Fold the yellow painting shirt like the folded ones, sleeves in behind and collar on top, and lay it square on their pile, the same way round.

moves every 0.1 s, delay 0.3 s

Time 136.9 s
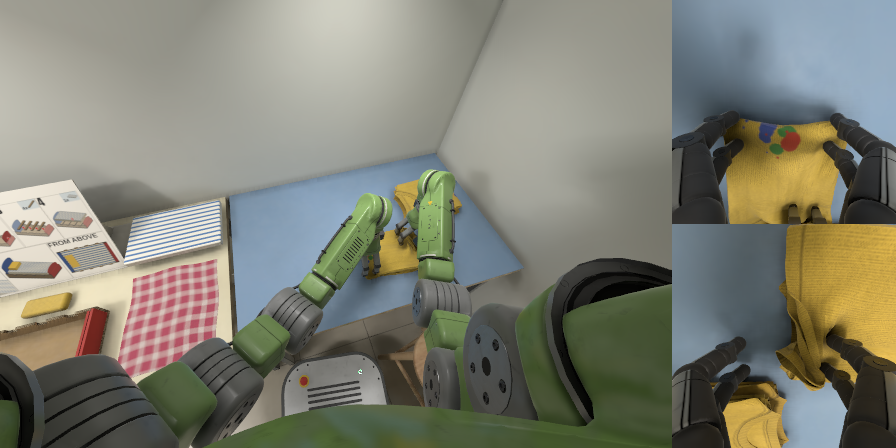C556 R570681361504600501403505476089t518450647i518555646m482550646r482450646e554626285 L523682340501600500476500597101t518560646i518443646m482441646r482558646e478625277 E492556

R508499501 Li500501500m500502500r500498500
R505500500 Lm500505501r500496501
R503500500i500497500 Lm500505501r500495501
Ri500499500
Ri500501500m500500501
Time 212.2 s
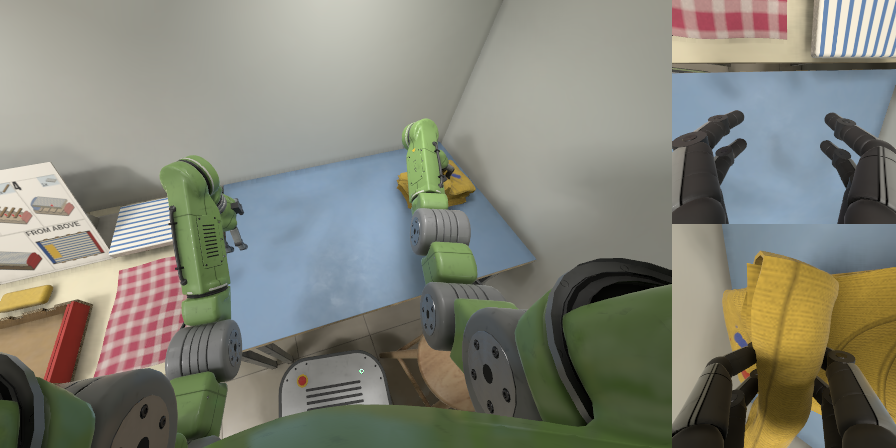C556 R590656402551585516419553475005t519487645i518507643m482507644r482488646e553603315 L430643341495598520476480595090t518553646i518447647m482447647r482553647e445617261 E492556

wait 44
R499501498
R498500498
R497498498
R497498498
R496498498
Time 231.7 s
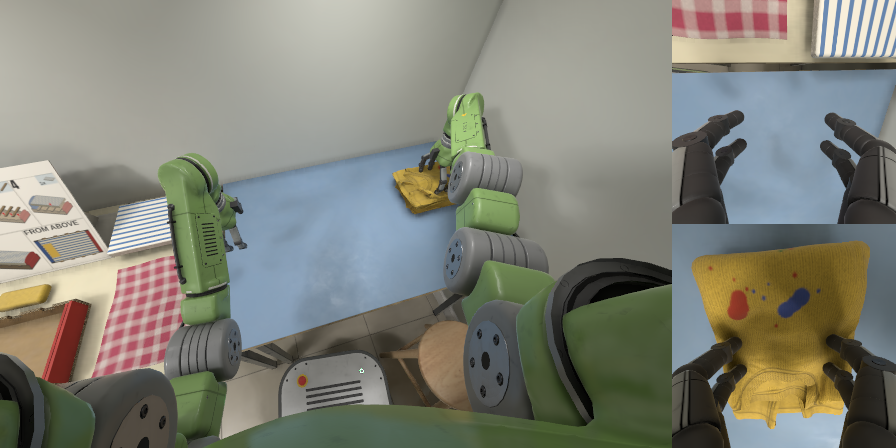C556 R586654402500600499530499405088t518448647i518553647m482552647r482449647e567581328 L430642341495598520476480595090t518553646i518447647m482447647r482553647e445616261 E492556

R495500497t500498500i500502500m500503500r500497500e497509497
R494500497t500492500i500508500m500509500r500490500
R494501496t500490500i500511500m500512500r500487500
R495500497t500491499i500510499m500511499r500488499
R495501497t500493499i500508499m500508499r500492499
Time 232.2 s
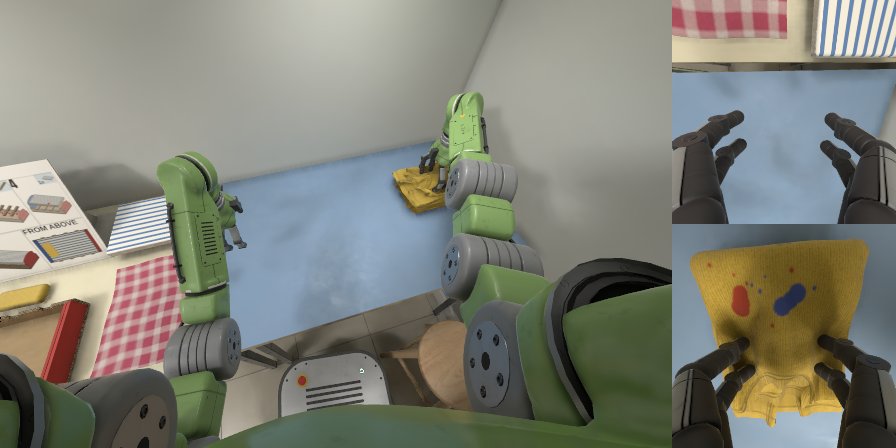C556 R584653401500600500530500405078t518453647i518547647m482546647r482455647e566585326 L429641341495598520476480595090t518553646i518447647m482447647r482553647e445615261 E492556

R496500497m500506499r500494499
Ri500504500
hold
hold
Ri500501500r500499500
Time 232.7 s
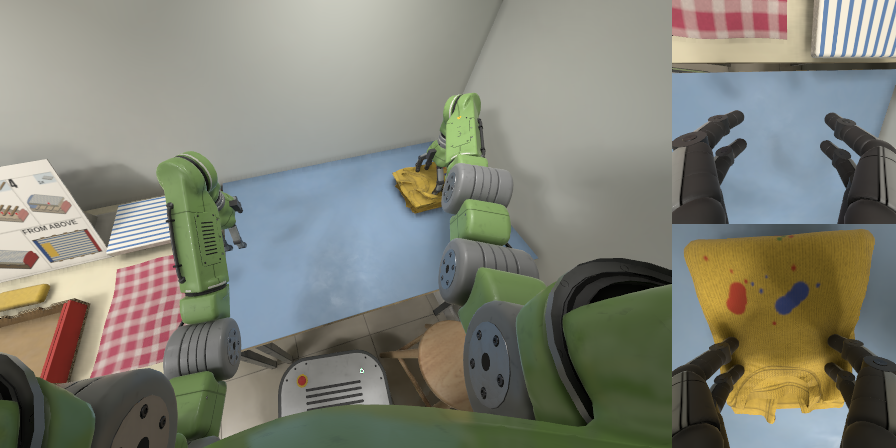C556 R582654401500600500530500405101t518441646i518558646m482558646r482442646e565586325 L430641341495598520476480595090t518553646i518447647m482447647r482553647e445615261 E492556

R499500498t500501500m500501500
Ri500500499r500501500
Rt500503501i500497501m500497501r500503501
Rt500508501i500490501m500489501r500511501
Rt500512501i500483501m500483501r500518501
Rt500511501i500484501m500484501
Rt500508500m500490500
Ri500495499m500496499
Rt500503499r500502499
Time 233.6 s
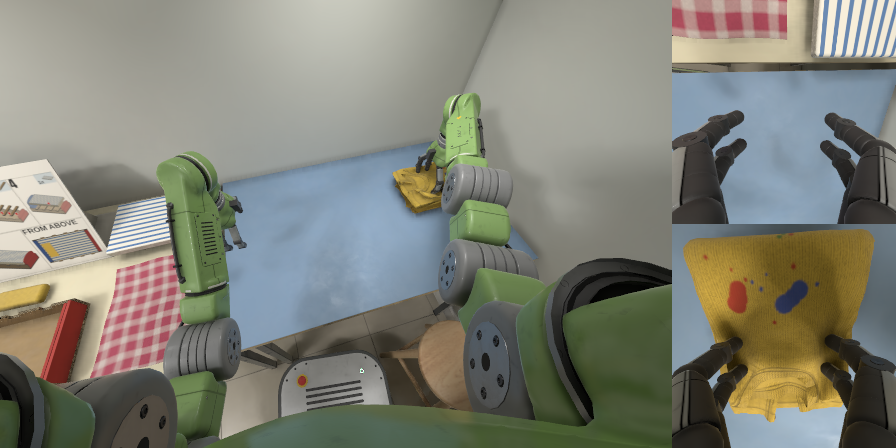C556 R582654401500600499530500405082t518450647i518548647m482547647r482453647e565586326 L430641341495598520476480595090t518553646i518447647m482447647r482553647e445615261 E492556

Rt500503499
Rt500504500i500498500m500498500r500502500
Ri500497500r500502500
hold
Rt500502500
Ri500498500
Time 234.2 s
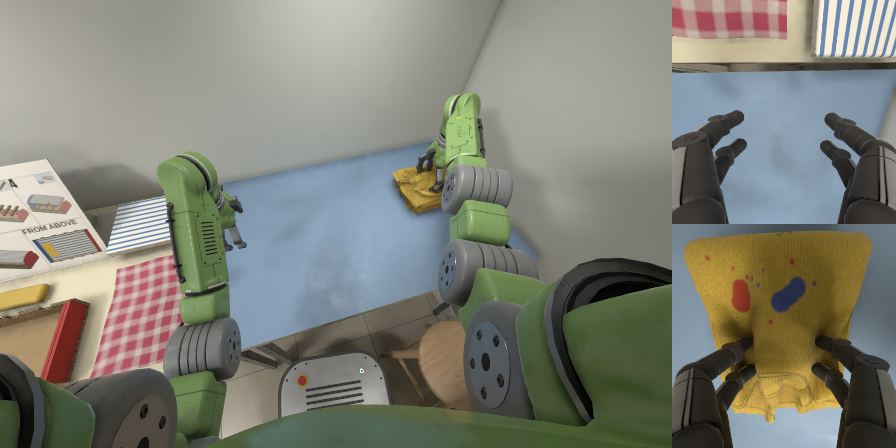C556 R582654401500600499530500405068t518459647i518542647m482540647r482459647e565586326 L430641341495598520476480595090t518553646i518447647m482447647r482553647e445615261 E492556

hold
hold
hold
hold
hold
Rm500499500
Ri500499500
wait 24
Rt500498500i500501500m500502500r500499500
Rt500491500i500508500m500509500r500491500
Rt500484500i500514500m500516500r500484500
Rt500484500i500515500m500517500r500484500
Rt500487499i500513499m500514499r500486499
Rt500492499i500510499m500510499r500490499
Rt500495499m500507499r500493499
Rm500505499
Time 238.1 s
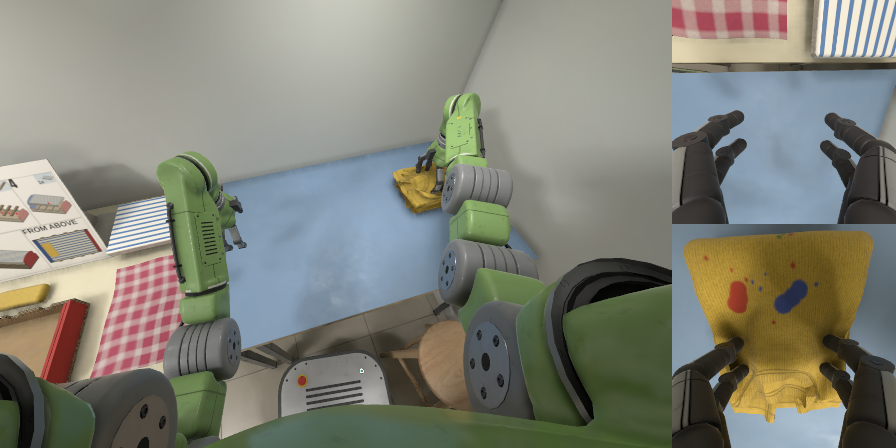C556 R582654401500600499530500405097t518443647i518556647m482556647r482444647e565586325 L430641341495598520476480595090t518553646i518447647m482447647r482553647e445615261 E492556

hold
Rt500500499i500501500m500502499r500499500
Rt500504501i500498501m500498501r500502501
Rt500510502i500489502m500489502r500511502
R499499498t500516502i500479502m500479502r500521502
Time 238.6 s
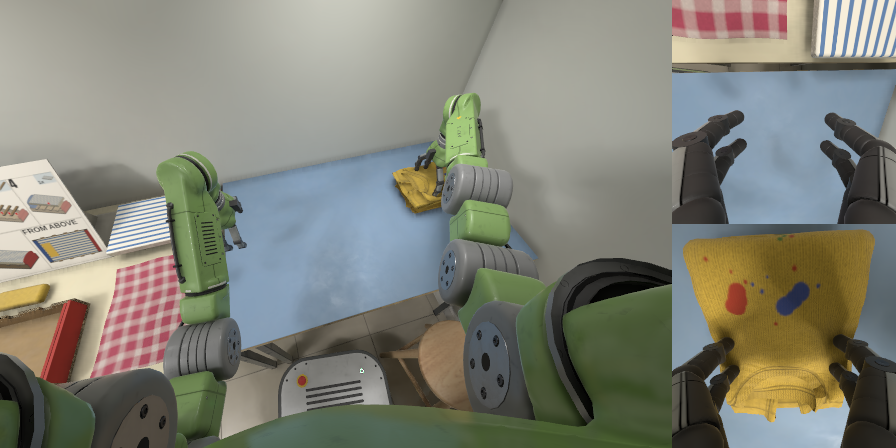C556 R582654400500600499530500405110t518437645i518563646m482563646r482437646e565586325 L430641341495598520476480595090t518553646i518447647m482447647r482553647e445615261 E492556

R497499497t500522500i500469500m500469500r500532500
R496500496t500518499i500473499m500474499r500527499
R495500496t500510499i500487499m500488499r500513499
R495500497t500501500i500499500m500500499r500500499
R495500497t500489501i500514501m500514501r500486501
R496500497t500479500i500525500m500525500r500475500
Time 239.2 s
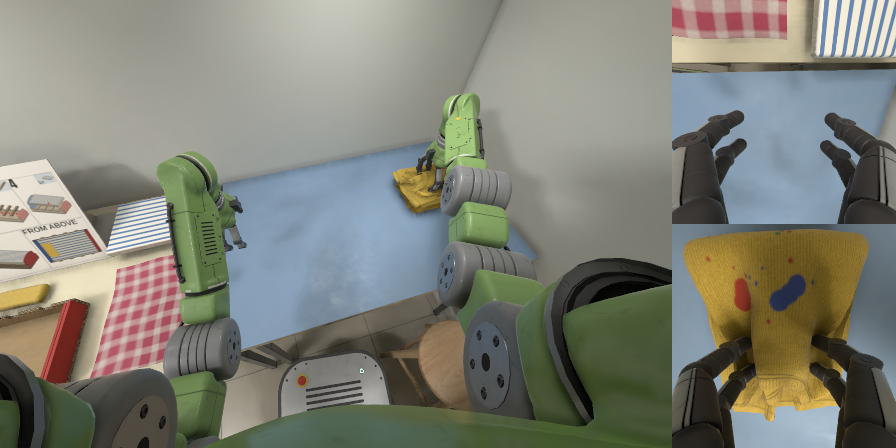C556 R581653400500600500530500405055t518462647i518533647m482533647r482467647e564587325 L430641341495598520476480595090t518553646i518447647m482447647r482553647e445615261 E492556

R496500497t500479500i500525499m500525500r500475500
R495500497t500484499i500522498m500521498r500479498
R495500497t500492499i500511498m500510498r500489498
Rt500496498i500509497m500508497r500491497
R498500498t500495498i500509498m500508498r500491498
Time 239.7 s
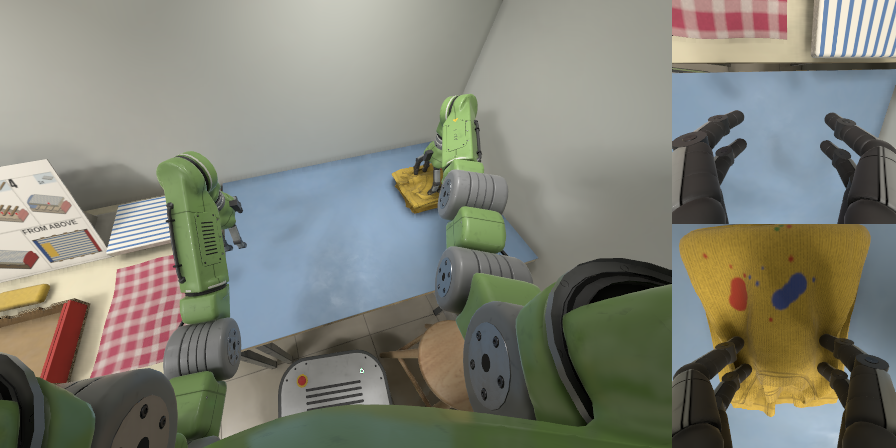C556 R579654399500600500530500405097t518442647i518555648m482556648r482445648e563588324 L430641341495598520476480595090t518553646i518447647m482447647r482553647e445615262 E492556

hold
Ri500504499r500496499
R499496498t500499500m500502500r500499500
R500491498t500500501i500498500m500500501r500501500
R500484499t500508502i500491503m500490503r500510503
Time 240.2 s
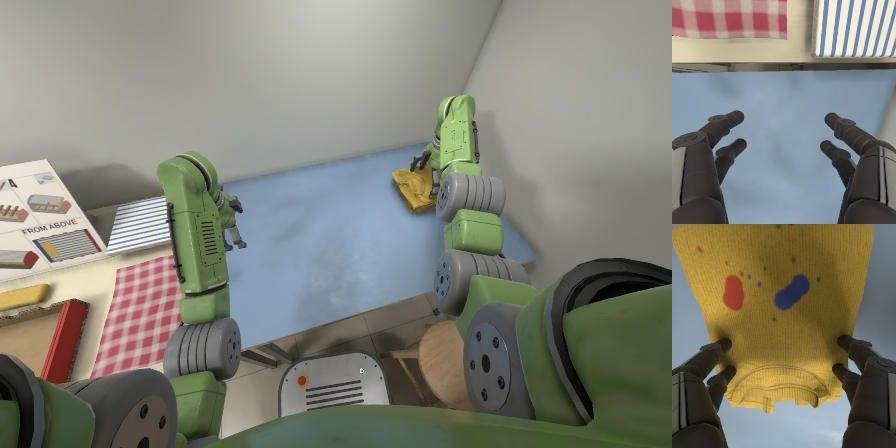C556 R578654399500600499530500405120t518433645i518569645m482567645r482431645e563589323 L430641341495598520476480595090t518553646i518447647m482447647r482553647e445615261 E492556

R500478499t500516503i500480504m500478504r500521504
R499475499t500523502i500467503m500466502r500533503
R498475498t500524501i500463500m500464499r500536500
R498478498t500490499i500503498m500505498r500496498
R498483498t500480498i500526498m500527498r500474498
